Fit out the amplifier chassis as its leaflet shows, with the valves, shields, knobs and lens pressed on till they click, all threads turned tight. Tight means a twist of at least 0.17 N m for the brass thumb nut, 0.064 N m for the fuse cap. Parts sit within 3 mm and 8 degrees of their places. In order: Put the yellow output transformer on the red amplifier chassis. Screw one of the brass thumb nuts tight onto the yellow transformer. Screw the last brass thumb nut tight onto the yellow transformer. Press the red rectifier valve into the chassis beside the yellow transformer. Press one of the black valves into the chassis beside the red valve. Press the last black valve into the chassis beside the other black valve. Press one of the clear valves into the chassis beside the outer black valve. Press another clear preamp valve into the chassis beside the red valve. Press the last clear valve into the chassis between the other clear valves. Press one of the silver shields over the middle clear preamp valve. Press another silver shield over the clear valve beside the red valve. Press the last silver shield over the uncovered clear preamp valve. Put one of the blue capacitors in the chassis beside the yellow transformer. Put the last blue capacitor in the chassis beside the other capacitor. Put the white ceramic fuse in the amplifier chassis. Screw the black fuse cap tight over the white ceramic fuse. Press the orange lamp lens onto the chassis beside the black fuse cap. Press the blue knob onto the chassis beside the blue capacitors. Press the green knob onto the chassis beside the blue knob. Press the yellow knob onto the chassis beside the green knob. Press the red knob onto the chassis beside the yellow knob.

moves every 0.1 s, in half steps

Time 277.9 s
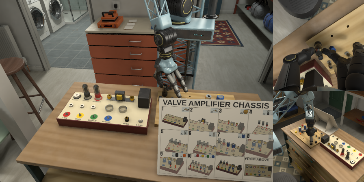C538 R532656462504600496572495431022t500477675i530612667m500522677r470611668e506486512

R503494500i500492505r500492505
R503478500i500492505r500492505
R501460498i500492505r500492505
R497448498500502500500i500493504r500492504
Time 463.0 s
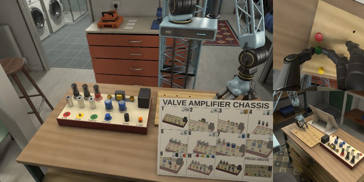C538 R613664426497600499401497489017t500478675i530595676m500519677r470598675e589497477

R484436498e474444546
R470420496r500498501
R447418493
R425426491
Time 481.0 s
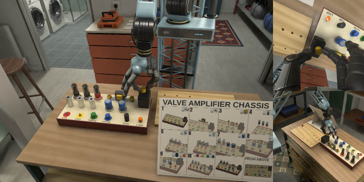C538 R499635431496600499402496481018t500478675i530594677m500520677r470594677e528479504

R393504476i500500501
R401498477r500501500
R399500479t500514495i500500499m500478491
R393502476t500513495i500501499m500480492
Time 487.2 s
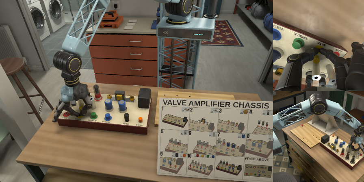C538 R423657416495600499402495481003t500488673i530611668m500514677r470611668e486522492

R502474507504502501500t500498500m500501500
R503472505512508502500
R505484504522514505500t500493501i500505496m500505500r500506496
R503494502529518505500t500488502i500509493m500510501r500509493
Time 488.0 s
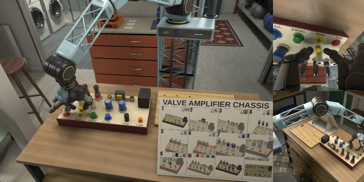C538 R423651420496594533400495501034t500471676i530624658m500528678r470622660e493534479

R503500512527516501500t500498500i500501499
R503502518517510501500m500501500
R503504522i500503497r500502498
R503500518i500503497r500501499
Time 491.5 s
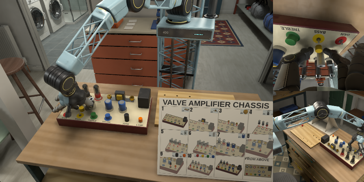C538 R423657425498590543400495507030t500472676i530623659m500525678r470625657e493544475

hold
Rt500505500m500495500
Rt500505500m500495500
Rt500501500i500500501m500497499
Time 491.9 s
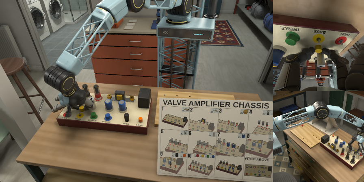C538 R423657425498590543400495507022t500476676i530624657m500521679r470625657e493544475

Rt500503499i500494505m500494498r500496503
Rt500502499i500493506m500496498r500494505
R503502500t500504499m500494499r500494505
Rr500492506
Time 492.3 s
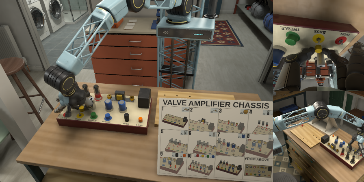C538 R423657425498590543400495507021t500476676i530615665m500520678r470620661e493544475

Ri500502498
hold
Ri500503498m500495498r500496503
R503496500
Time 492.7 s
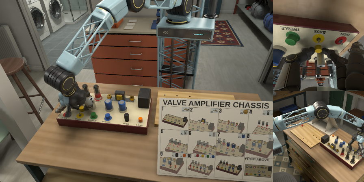C538 R423657425498590543400495507021t500476676i530612667m500520679r470613666e493544475

R501478498500498500500
R502466494500492500500
R503470487500482500500
R505482478500474500500
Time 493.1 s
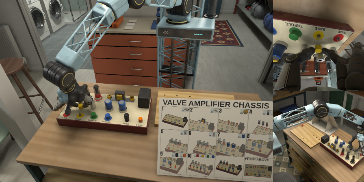C538 R423651423496591542400495501021t500476676i530616665m500520678r470611668e495540476

R504490470500474500500
R504498470500480500500
R501504473502488501500
R502506478
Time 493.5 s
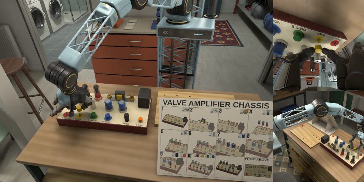C538 R423650417490590541401495486021t500476676i530616665m500520678r470611668e497542473

R502504484500500500500
R503504492
R502502497
hold
hold
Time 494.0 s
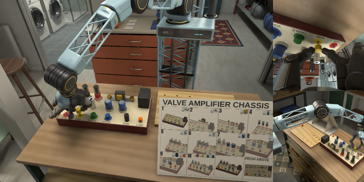C538 R423650415490590541401495486021t500476676i530616665m500520678r470611668e497545472

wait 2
R503502500
R503504500
R501508498502500501500
R501508498
R504508498503498500500
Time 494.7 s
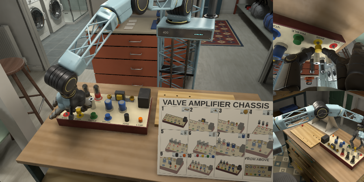C538 R422651415489590542401495486021t500476676i530616665m500520678r470611668e497546472

R504508501
R503512500502500501500
R502512501
R503510500
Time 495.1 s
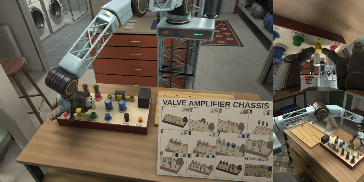C538 R423653415489590543401495485021t500476676i530616665m500520678r470611668e497548471

R503508500
R503508500
hold
hold
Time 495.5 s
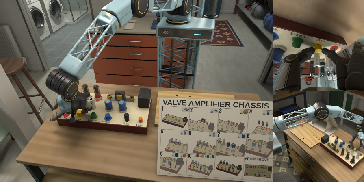C538 R423655415489590543401495485021t500476676i530616665m500520678r470611668e497549471

hold
Rt500505498m500493497
Rt500508497i500499500m500488496r500498501
Rt500512496i500497502m500483494r500496503
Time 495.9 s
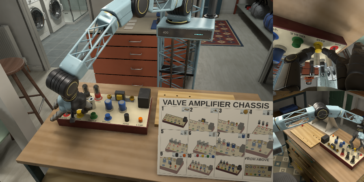C538 R423654415489590543401495485020t500477676i530615665m500520678r470610668e497549471

Rt500512496i500496503m500482493r500493504
Ri500498501m500482493r500493504
Ri500499500
Rr500494503
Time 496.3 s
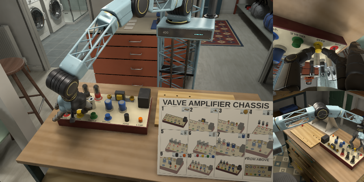C538 R423654415489590543401495485019t500477676i530606672m500519678r470603673e497549471

Ri500502498r500494503
R503502500
R503506500i500505497r500496502
R503510500
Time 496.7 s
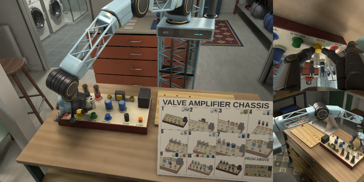C538 R423655415489590543401495485019t500477676i530603674m500519678r470597675e497549471

R502512501
R503512500
R503514500
R503516500t500514495m500479492r500499500
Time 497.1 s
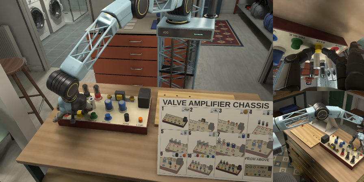C538 R422656415489590543401495485018t500478676i530608671m500519678r470596676e497550471

R503520500t500516494m500476490
R503522500t500519492m500471487
R503526500t500521491m500468485
R503530500t500524489m500463481
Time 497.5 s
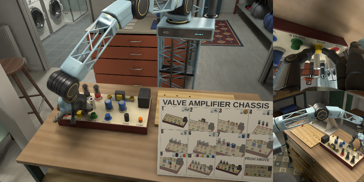C538 R422657415489590543401495485017t500479675i530608671m500519677r470594676e497551471

R503532500t500526488m500460479
R501534498t500527488m500459478
R501536498t500528487m500457476
R501504498
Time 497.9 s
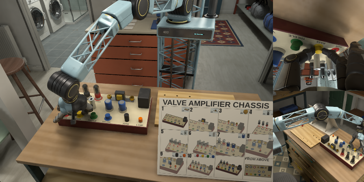C538 R423657415489590543401494485017t500479675i530608670m500519677r470594676e497552470

Rt500529487
Rm500456475
hold
hold
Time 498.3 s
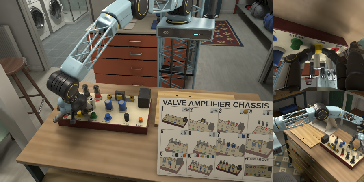C538 R422657415489590543401495485017t500479675i530608670m500519677r470594676e497551471

hold
R504506498t500521491m500468484
R504504498t500506498m500490497
R502502497t500499500m500499500
Rm500500499
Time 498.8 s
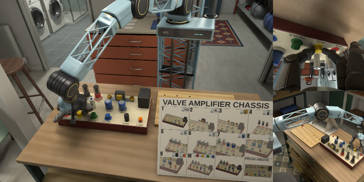C538 R423656415489590543401495485020t500477675i530608670m500520678r470594676e497550471

R503502500t500499500m500500499
R503498500
R503484500t500497500m500502500
R506466499t500492500i500506496m500507500r500511494
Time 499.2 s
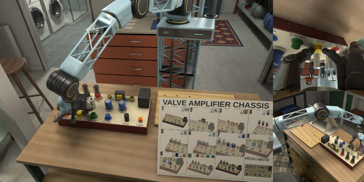C538 R423655415489590543401495485024t500475675i530608670m500522678r470594676e497549471

R514438501t500488500i500511491m500512500r500517491
R529422502498500499500t500491500r500517490
R553422507496500499500i500507495r500516490
R577434510496500499500i500507495r500513490
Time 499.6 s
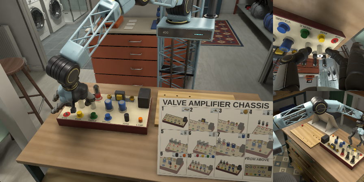C538 R428641416489590541401495485045t500465675i530614666m500534678r470614665e501534473

R595452509496498499500i500505496r500509492
R606470508494498498500i500505496r500505496
R612486510492500497500i500507494r500505496e529422531
R614494511491500498500e526432531
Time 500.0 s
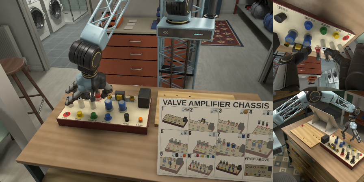C538 R450633418489592537401495484046t500465675i530621660m500534678r470621660e513513478

R614502511493500499500r500504497
R614508511494500498500
R614508511492500497500
R614508511492498497500
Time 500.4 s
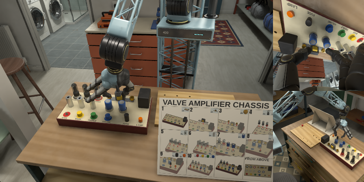C538 R473634420489594531401494484046t500465675i530624657m500534678r470624658e524501482

R613508509492498497500
R613510506494500498500
R613510506494500498500e523468519
R614510504492498497500e521470519
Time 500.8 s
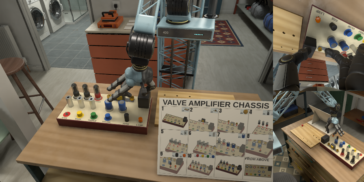C538 R497635422490596526402494483046t500465675i530624657m500534678r470624658e534493484

R613508503492498497500e523472519
R614510501494500498500e528476517
R615508500494500498500
R614510499492500497500
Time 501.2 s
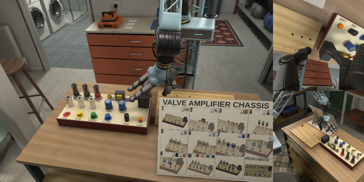C538 R521637422491597521402495483046t500465675i530624657m500534678r470624658e544488486

R612508497491498498500
R613508496493498499500
R615510494494498498500
R613512493492500497500
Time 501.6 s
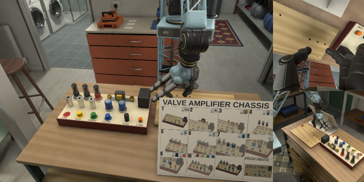C538 R545638421492598515402495482046t500465675i530624657m500534678r470624658e555485486

R611510492492500497500e523490510
R613508490492498497500e524490509
R614510489492498497500e528492507
R612510487491500498500e532494505
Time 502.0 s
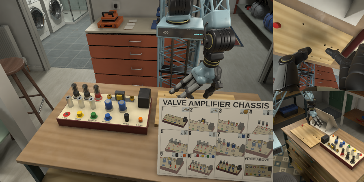C538 R568640419493599510402495481046t500465675i530624657m500534678r470624658e565485486

R612510487493500499500e532496505
R612510487493498499500
R612516487492498497500
R610522488492498497500
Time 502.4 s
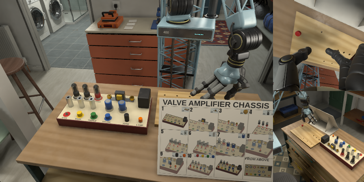C538 R592641417494600504402495481046t500465675i530624657m500534678r470624658e577487485

R604536486492498497500
R591552486492498497500
R563568489
R534572489497500498500
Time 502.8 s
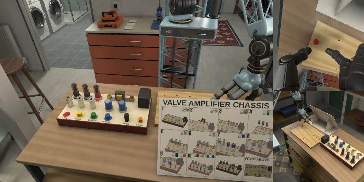C538 R614651415494600500402494480046t500465675i530624657m500534678r470624658e588494480

R506562492
R501544496
R504526498
hold
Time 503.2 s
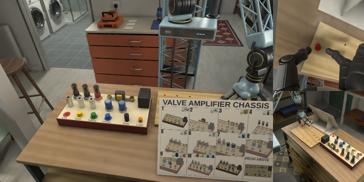C538 R614660414496600499402496480046t500464675i530624657m500534678r470624658e590500475

hold
R500504497
hold
hold
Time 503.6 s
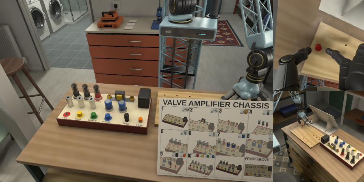C538 R614660414496600499402495480046t500465675i530624657m500534678r470624658e590500475

hold
hold
hold
hold
R500504497
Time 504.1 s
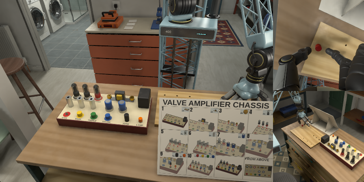C538 R615660414496600499402495480046t500464675i530624657m500534678r470624658e590500475

R498506496
hold
hold
hold
R498514499
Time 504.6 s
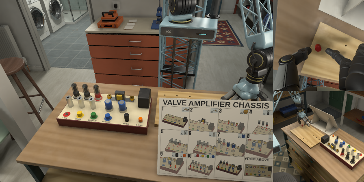C538 R614661414496600499402495480046t500464675i530624657m500534678r470624658e590500475

R498526499500502500500e502498501
R498528499e503500500
R500522497
R501514498
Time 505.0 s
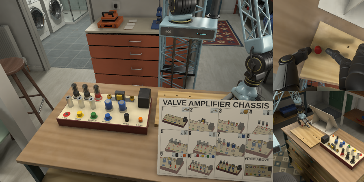C538 R614665414496600499402495481046t500464675i530624657m500534678r470624658e590503473

hold
R498504499
hold
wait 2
Rt500503500m500497500
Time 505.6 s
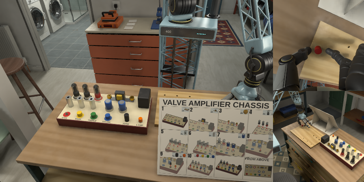C538 R614666414496600499402495481046t500465675i530624657m500534678r470624658e590503472

Rt500506500m500494500
Rt500509500m500491500
Rt500511500m500489500
Rt500511500m500489500
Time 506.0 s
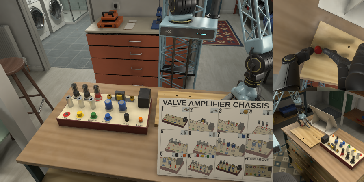C538 R614666414496600499402495481026t500474675i530624657m500524678r470624658e590503472

Rt500502500m500496499
Rt500512496i500497502m500480493r500498502
Rt500523490i500494505m500464482r500495504
Rt500531485i500493506m500457475r500491507
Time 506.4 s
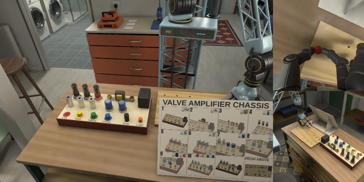C538 R614666414496600499402495481018t500477675i530620661m500519677r470620661e590503472

Ri500492506r500492506
Rt500531485i500492506m500457475r500492506
Ri500492506r500492505
Ri500492505r500492505
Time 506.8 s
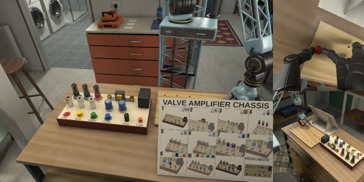C538 R614666414496600499402495481017t500478675i530611668m500519677r470609669e590503472

Ri500492505r500492505
Rr500492505
Ri500494503r500492504
hold
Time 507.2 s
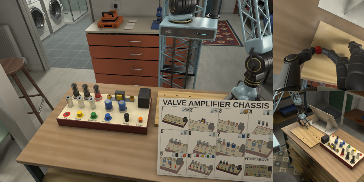C538 R614666414496600499402495481017t500478675i530602673m500519677r470599674e590503472

Ri500495502r500496502
Ri500495502r500496502
Ri500495502
hold
hold
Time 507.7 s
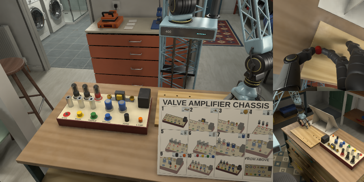C538 R614666414496600499402495481017t500478675i530596676m500519677r470595676e590503472

R500492497
R500474497
R491448498
R478426498500502500500
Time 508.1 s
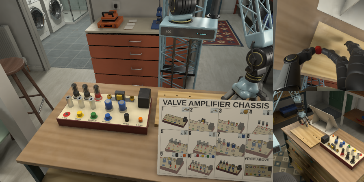C538 R613657414496600499402495481017t500478675i530595676m500519677r470595677e589499475

R457418499500504500500
R434420499501506498500
R414434498501508498500
R402450498503510500500
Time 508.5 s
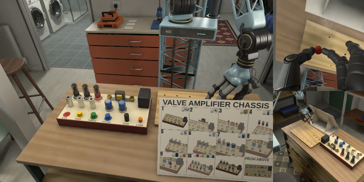C538 R598641415496600498401496486017t500478675i530595676m500519677r470595677e579487484

R394464498502510501500e444460538
R390476500502510501500
R386484499500512500500
R386492499500512500500
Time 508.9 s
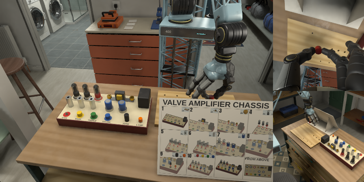C538 R575636415496600499400496494017t500478675i530595676m500519677r470595677e567482489

R386498499502510501500
R388500500502510501500
R389502498502512501500
R390502500502512501500e447490519
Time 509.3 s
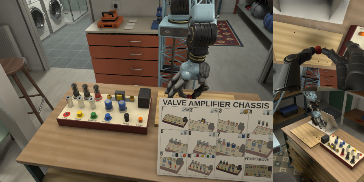C538 R550635415496600500400496502017t500478675i530595676m500519677r470595677e557482490

R390502500500510503500
R392500501499510502500
R396500502499512502500
R399498501500512503500
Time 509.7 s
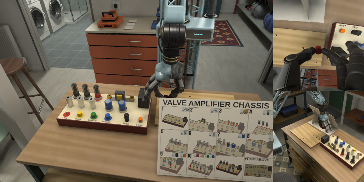C538 R525635416496600500401496511017t500478675i530595676m500519677r470595677e547482492

R402498501500510503500
R392502501500510500500
R383504499500512500500e420516510
R383504499500512500500
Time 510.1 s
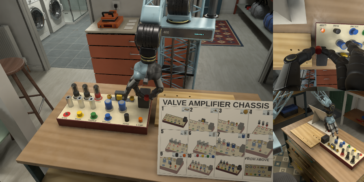C538 R502634417496600500402496518017t500478675i530595676m500519677r470595677e536484493

R386504499500510500500
R389502501499510502500
R393500499500512503500
R389502501500512503500
